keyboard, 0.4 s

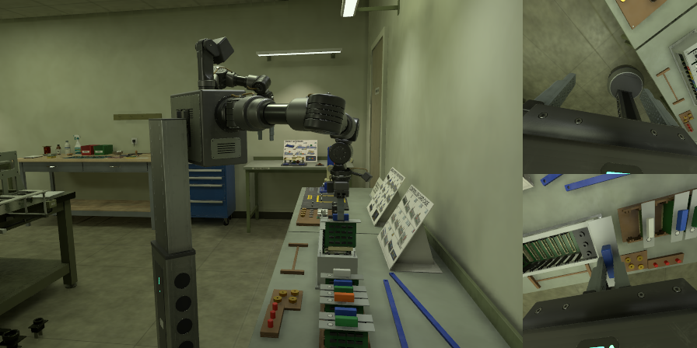R 254 335 1288, 0 100 0, -16 0 -99, 13. L 21 127 2139, 0 100 0, 49 0 -87, 110. Base. Camera 605, 0 15 99, 100 2 0

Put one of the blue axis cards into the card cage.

R> d13 f1 w95 x13
